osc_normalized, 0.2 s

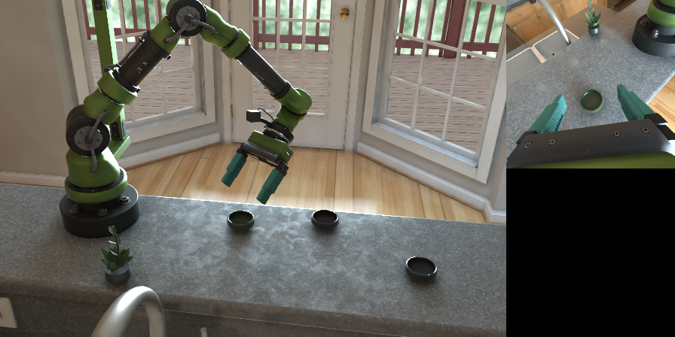R 323 32 85, -42 -63 -65, -83 55 0, 94. Camera 502 -977 706, -14 86 -49, 99 16 0

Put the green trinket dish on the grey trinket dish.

[-0.002, -0.045, -0.088, -0.047, 0.025, 0.063, -1.00]
